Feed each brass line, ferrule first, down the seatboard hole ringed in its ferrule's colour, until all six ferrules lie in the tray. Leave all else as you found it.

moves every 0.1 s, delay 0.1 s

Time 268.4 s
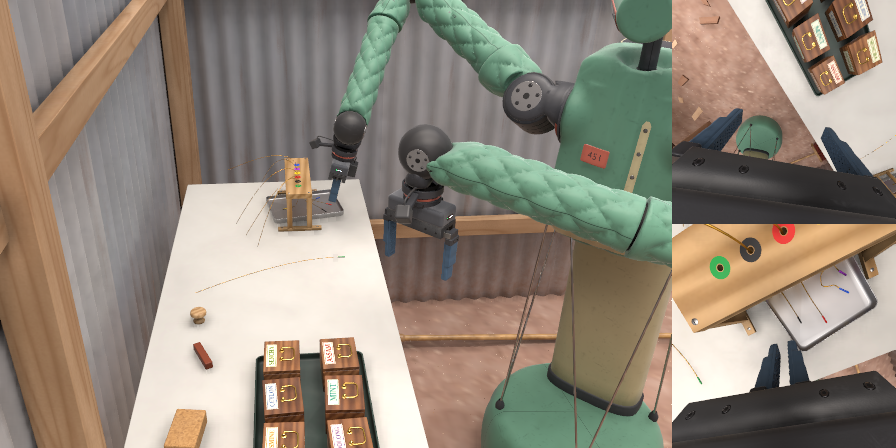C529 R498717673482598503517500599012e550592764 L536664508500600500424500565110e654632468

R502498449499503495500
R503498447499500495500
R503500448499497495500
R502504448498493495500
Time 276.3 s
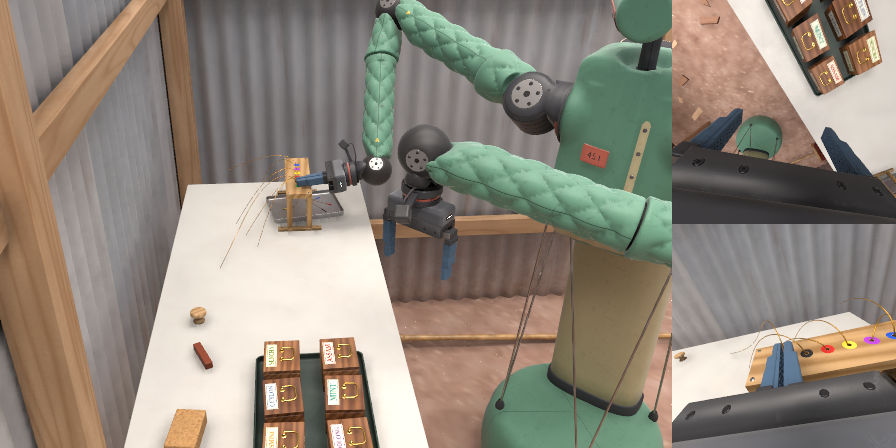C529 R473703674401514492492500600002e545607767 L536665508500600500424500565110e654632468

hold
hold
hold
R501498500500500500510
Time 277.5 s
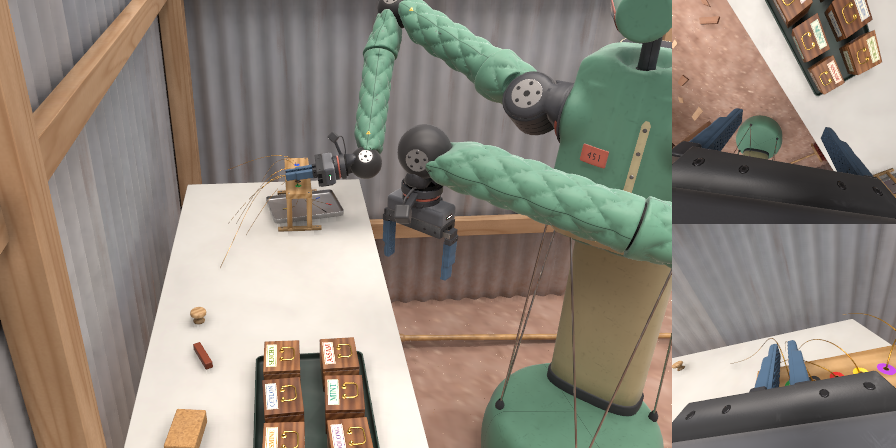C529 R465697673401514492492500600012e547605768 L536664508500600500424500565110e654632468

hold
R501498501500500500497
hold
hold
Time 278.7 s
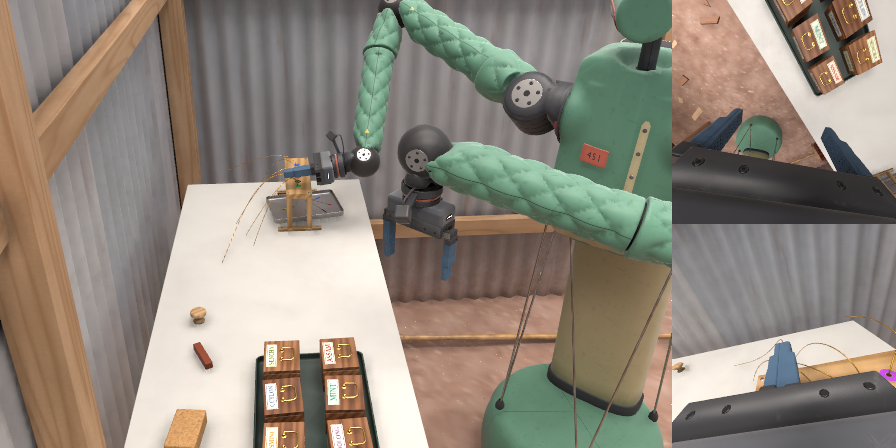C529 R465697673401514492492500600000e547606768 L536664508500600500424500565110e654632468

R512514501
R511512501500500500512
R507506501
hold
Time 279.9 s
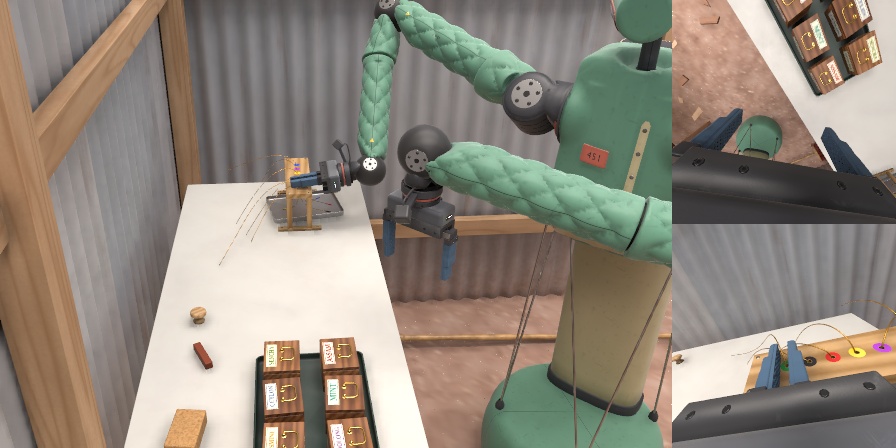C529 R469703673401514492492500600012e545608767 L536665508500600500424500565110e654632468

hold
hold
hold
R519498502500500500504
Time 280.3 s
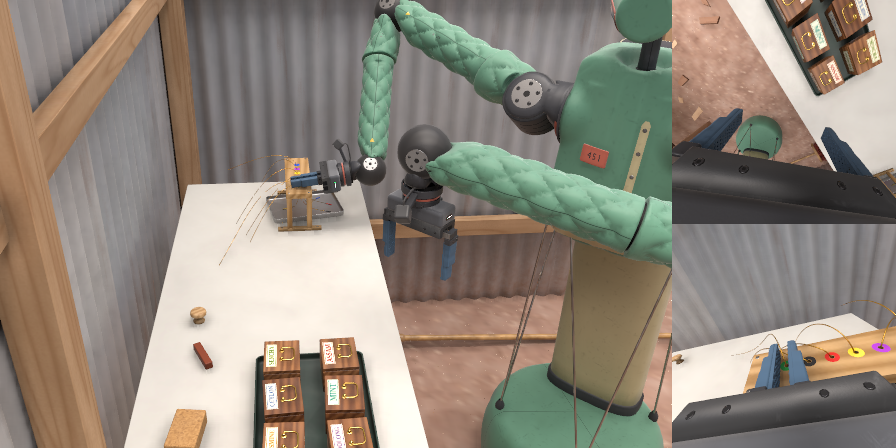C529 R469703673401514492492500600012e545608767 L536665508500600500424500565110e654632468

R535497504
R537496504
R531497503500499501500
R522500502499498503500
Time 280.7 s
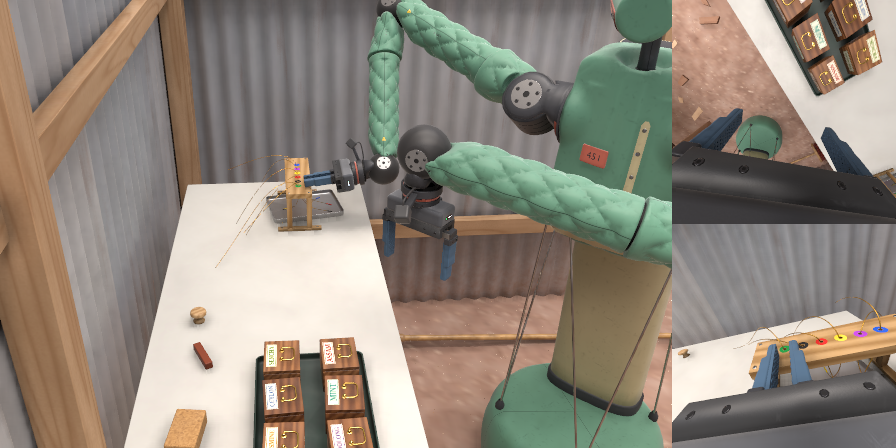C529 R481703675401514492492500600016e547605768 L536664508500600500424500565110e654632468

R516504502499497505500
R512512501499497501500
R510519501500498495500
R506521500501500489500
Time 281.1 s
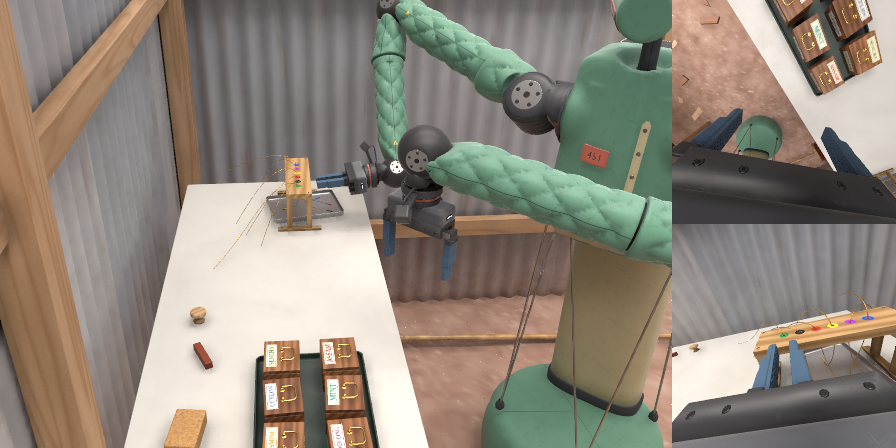C529 R487707675401512488488501599016e545606767 L536665508500600500424500565110e654632468

R502521500502502486500
R499515500502503487500
R496509499502503490500
R484506499501502494500
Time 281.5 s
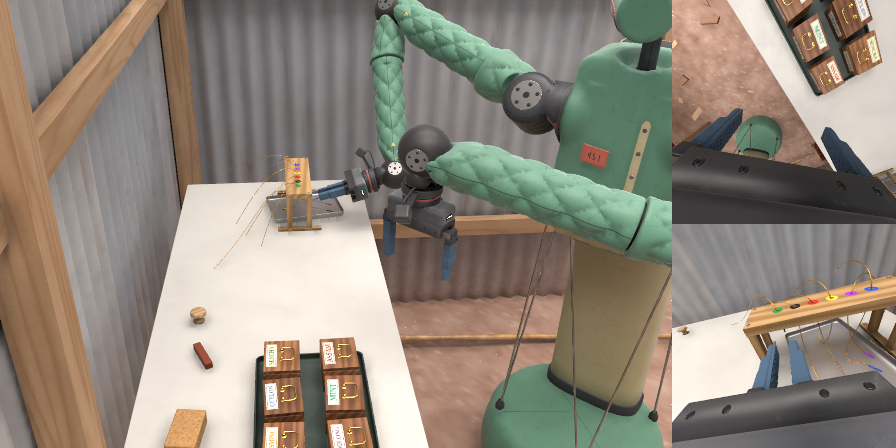C529 R488715675405529491491500600016e545606766 L536664508500600500424500565110e654632468

R472504498500501497500
R468501498
R474498498
R486497499
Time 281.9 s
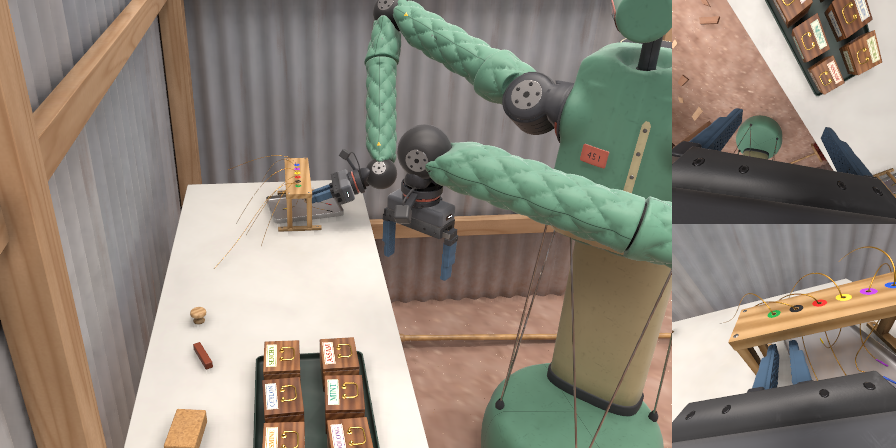C529 R476717674406533492492500600016e543608766 L536665508500600500424500565110e654632468

hold
hold
R501498500500500500497
hold
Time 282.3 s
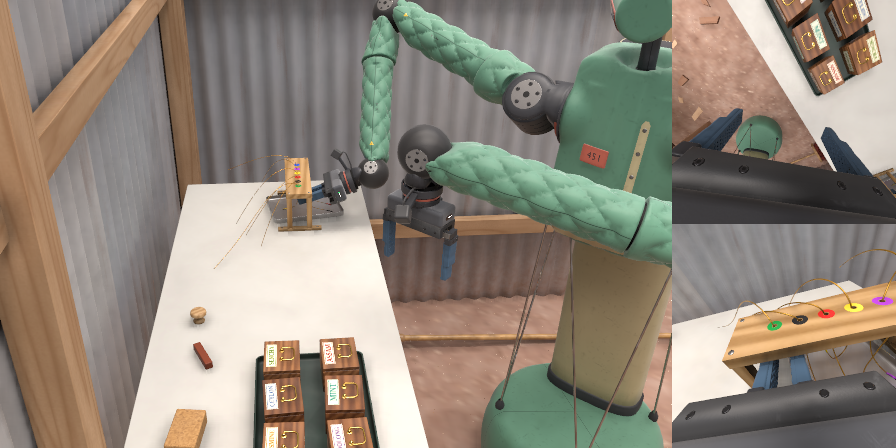C529 R474716674406533492492500600016e543608766 L536664508500600500424500565110e654632468

hold
R502499500500500500497
hold
R502498501500500500497
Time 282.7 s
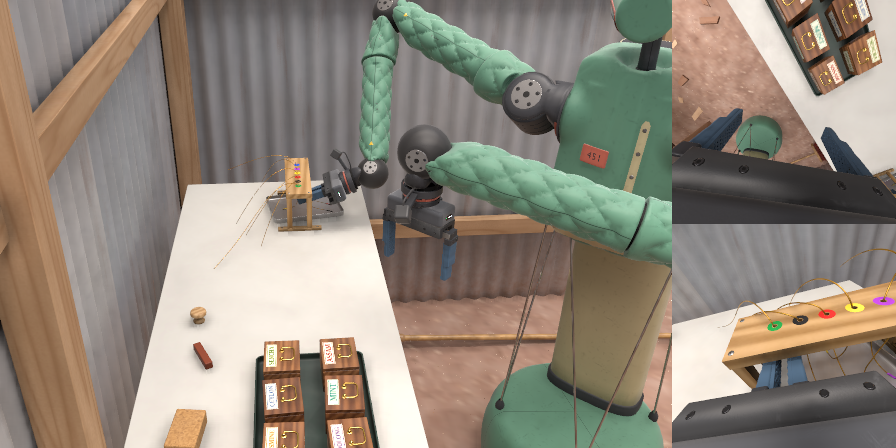C529 R474717674406534492492500600010e543609766 L536665508500600500424500565110e654632468

hold
R501498500500500500497
R501499500
R503504501501500496500
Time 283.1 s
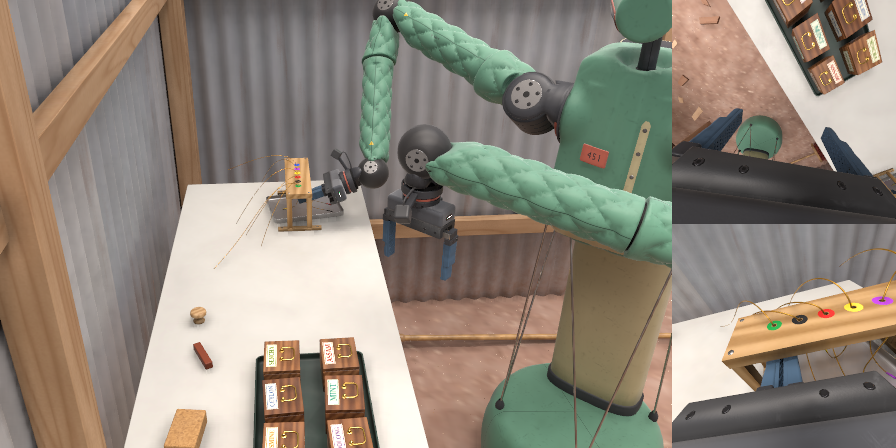C529 R474717674406534492492500600002e543608766 L536664508500600500424500565110e654632468

R507510502501500491500
R510512505501500486500
R513512507501500484507
R516510508502500482500
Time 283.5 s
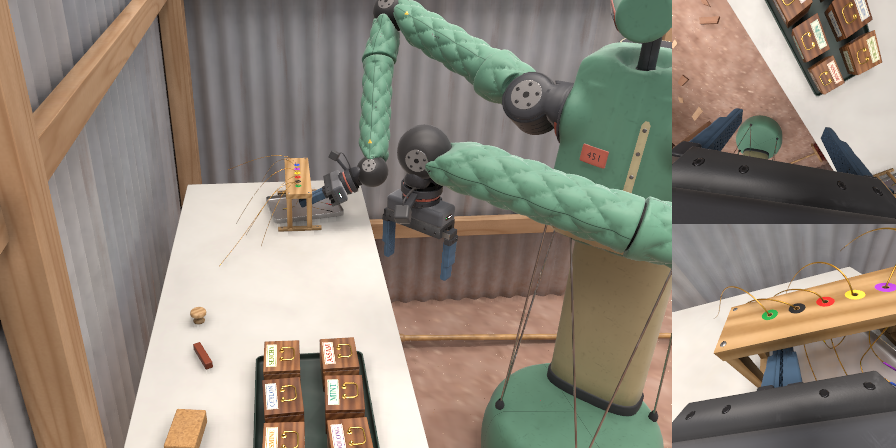C529 R476721676412548493492500600002e545604766 L536665508500600500424500565110e654632468

R518508509502500481500e505479495
R519507511501500481500e506475493
R519505511501500481500
R520504512501500481500
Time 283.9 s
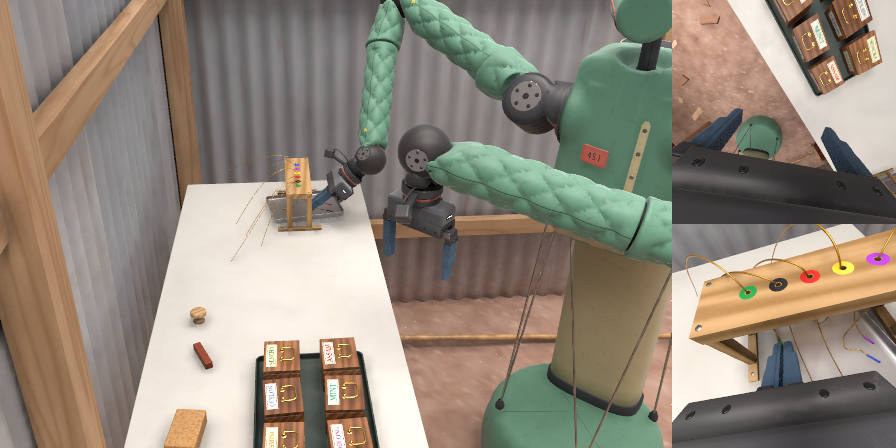C529 R483726679428569494492500600002e550593764 L536665508500600500424500565110e654633468

R521503513502500481500
R521504513502500481500
R520504512501500481500
R519505510501500482500
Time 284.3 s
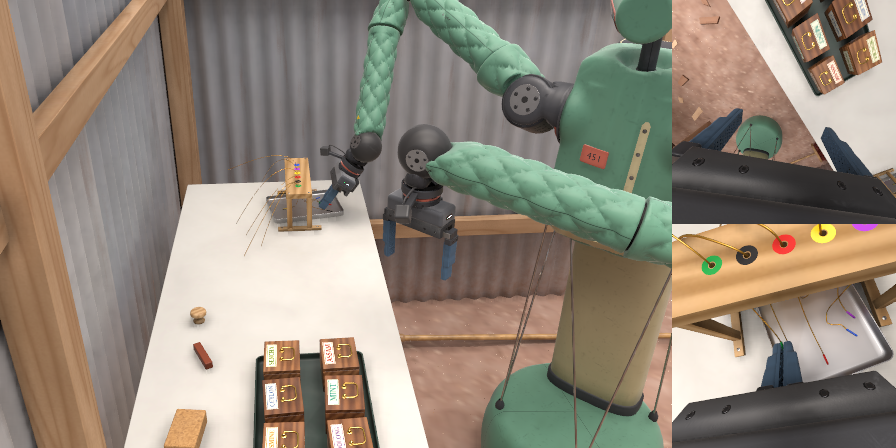C529 R492728685450587496492500600002e551579757 L536664508500600500424500565110e654632468

R516506508501500484500
R512506505501500487500
R509505502501500491500
R505502501501500495500
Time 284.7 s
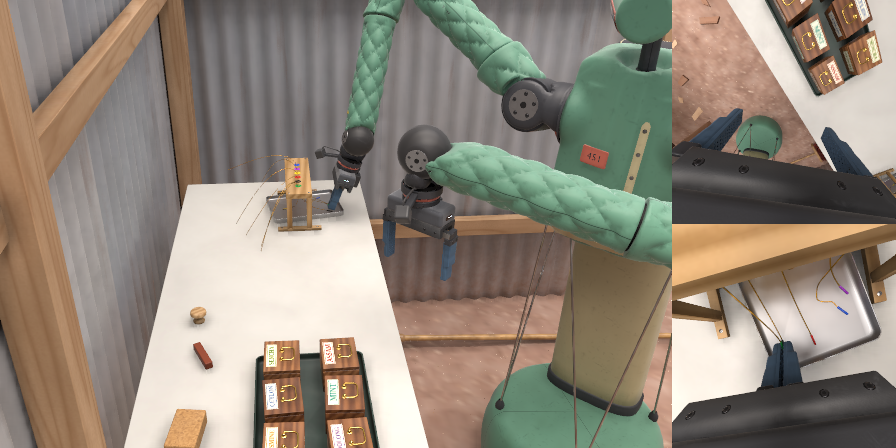C529 R497731687470595497492500600002e546570745 L536665508500600500424500565110e654632468

hold
hold
hold
R502499500
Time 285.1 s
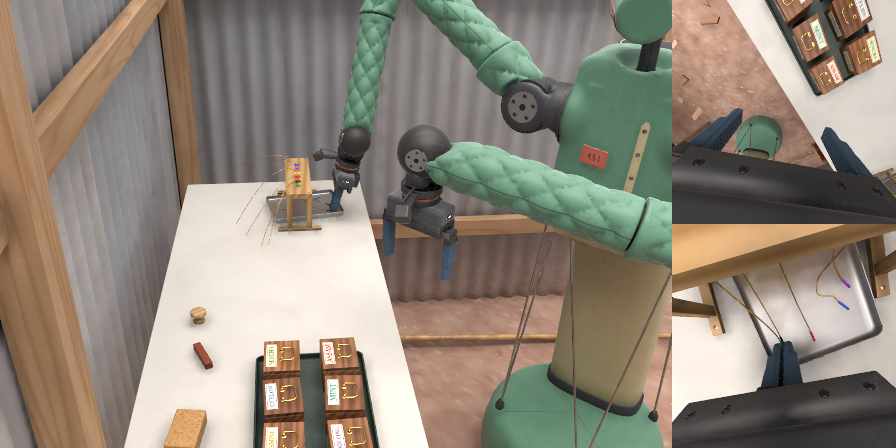C529 R498731687473596498492500600002e545569744 L536664508500600500424500565110e654632468

hold
hold
hold
hold
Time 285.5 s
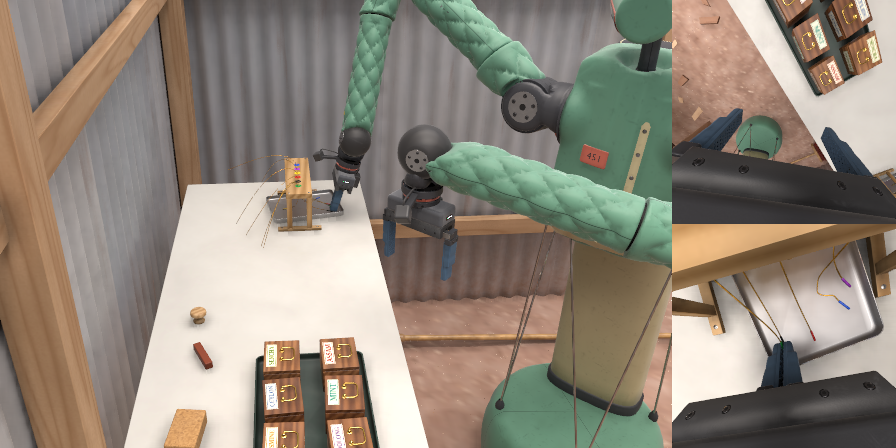C529 R498731687473596498492500600002e545569744 L536665508500600500424500565110e654632468

hold
hold
hold
hold
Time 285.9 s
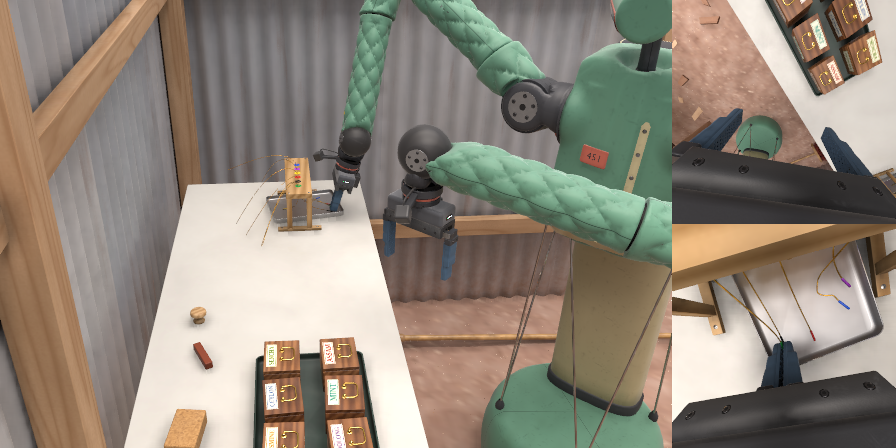C529 R498731687473596498492500600002e545569744 L536665508500600500424500565110e654632468

hold
R501498501500500500510
hold
hold
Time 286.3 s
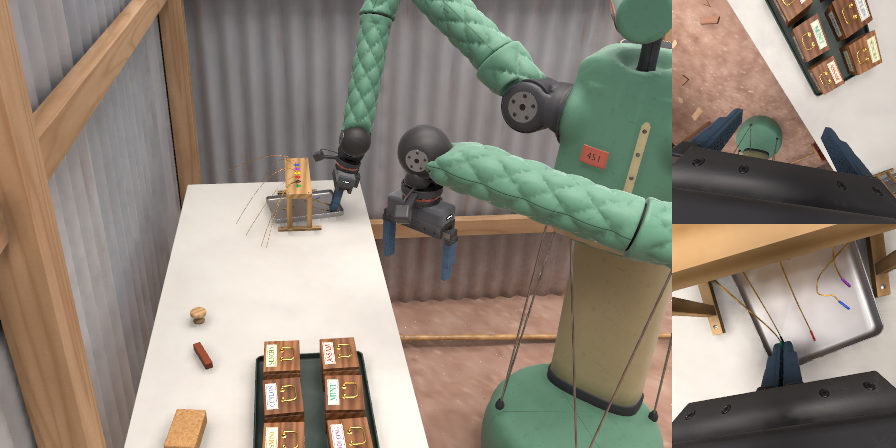C529 R498731687473596498492500600002e545568744 L536665508500600500424500565110e654632468

R502499500
hold
R504490500500500499500
R507477501500500498540
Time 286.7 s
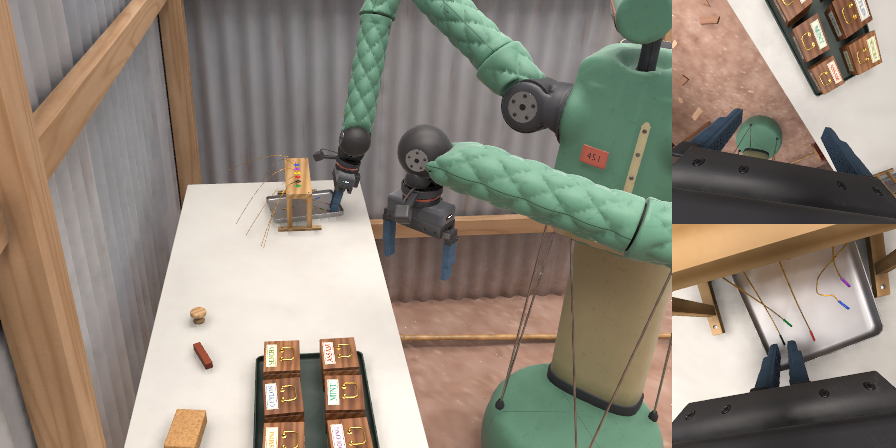C529 R498730687473596498492500600012e546567742 L536665508500600500424500565110e654632468

R510463502500500498540e511456463
R512454502500500499540e518445452
R512450504500500502538e527448459
R510452506499499505500e535461479
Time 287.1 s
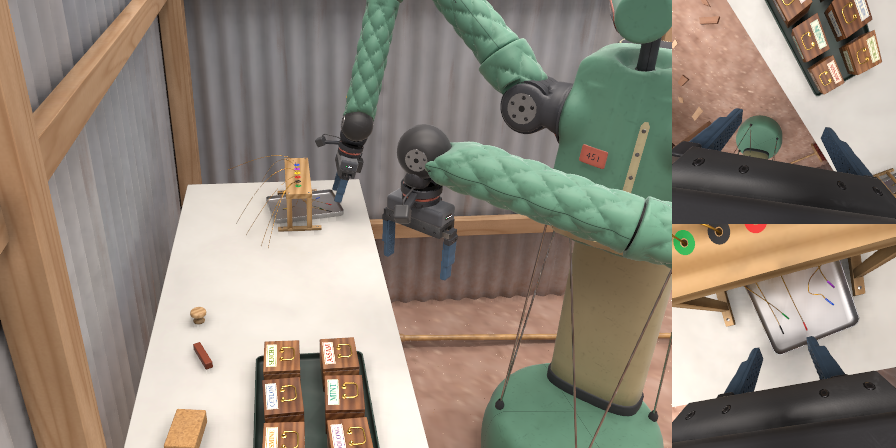C529 R502715688475597499492499600083e557545728 L536665508500600500424500565110e654632468

R507460508499499506500e536478503
R504471508499500506500e531496522
R502484505499500504500e517505521 L500498502
R501494501500500502500e501505507 L500499501
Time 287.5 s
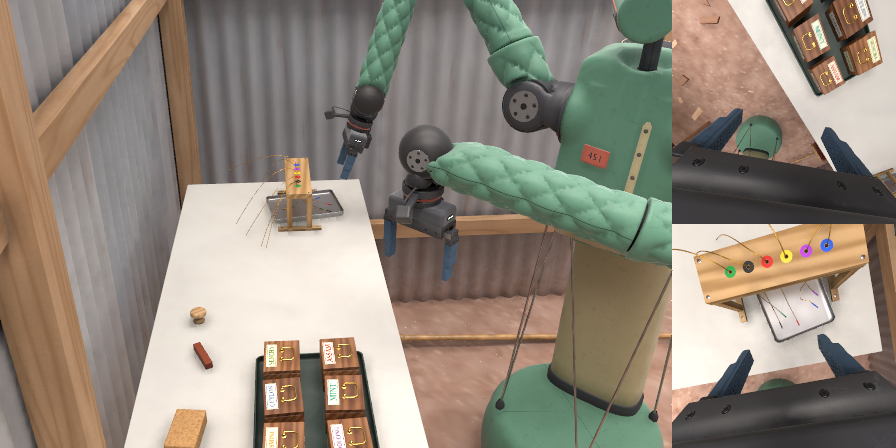C529 R504700691467594497492500600090e573540735 L536664508500600500424500564110e654632468

hold
hold
L502498499
hold
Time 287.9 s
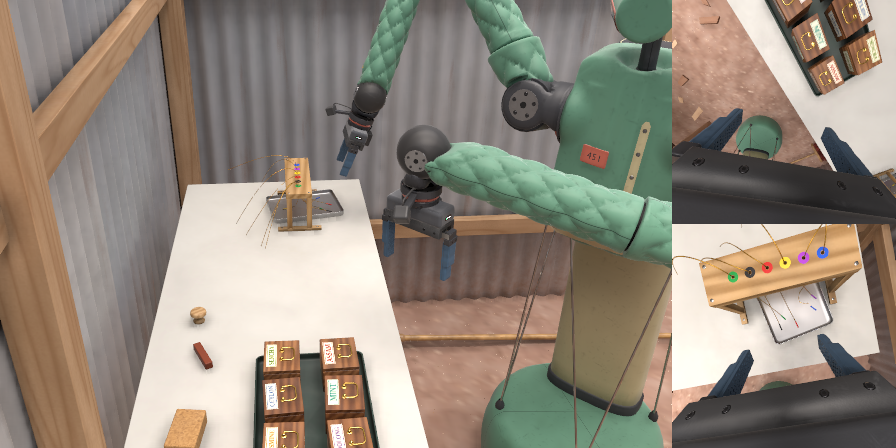C529 R504700691466594497491500600090e574540735 L536665508500600500424500565110e654632468

R502498502
R502498501
hold
R502498500
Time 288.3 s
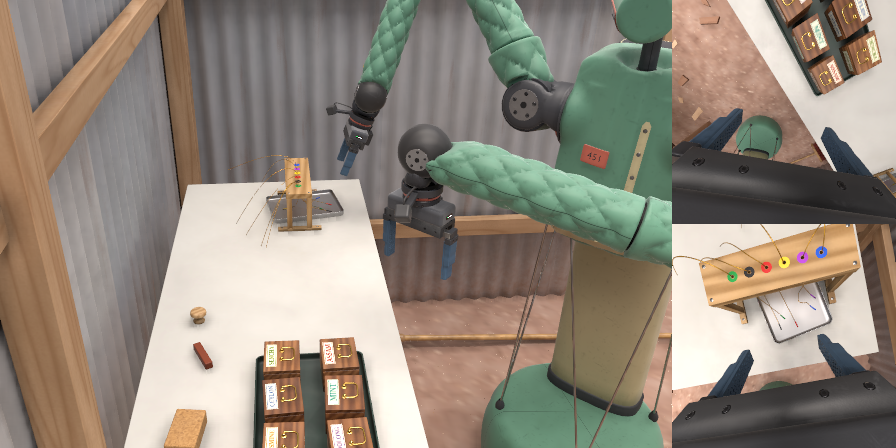C529 R504700691466594497491500600090e574540735 L536664508500600500424500565110e654632468

hold
hold
hold
hold
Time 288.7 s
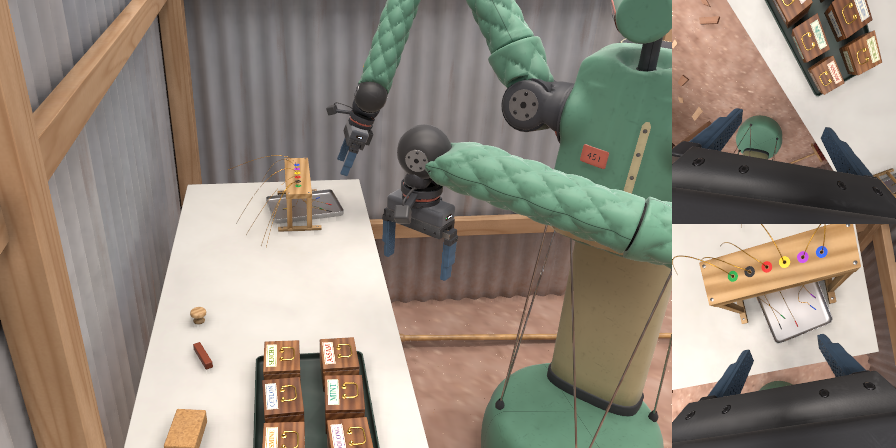C529 R504700691466594497491500600090e574540735 L536664508500600500424500565110e654632468

hold
hold
hold
hold
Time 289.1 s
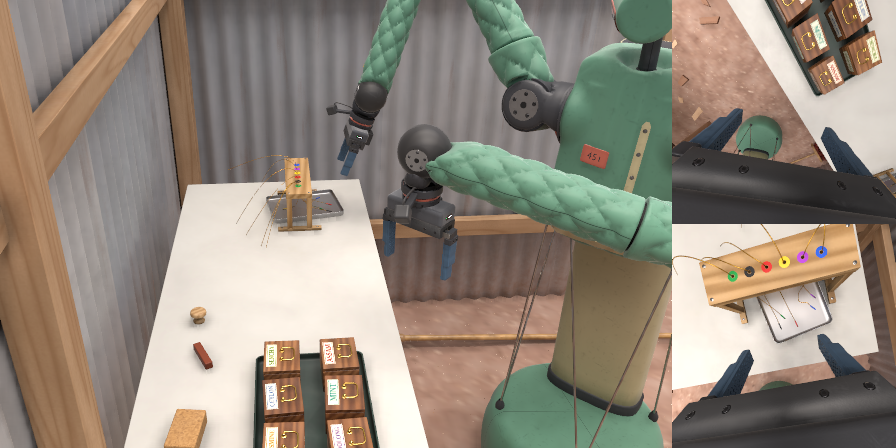C529 R504700691466594497491500600090e574540735 L536664508500600500424500565110e654632468

hold
hold
hold
hold
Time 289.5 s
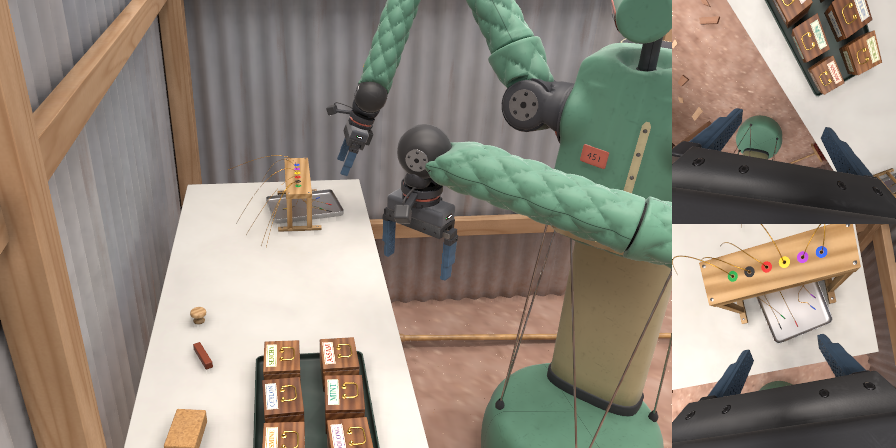C529 R504700691466594497491500600090e574540735 L536664508500600500424500565110e654632468

done
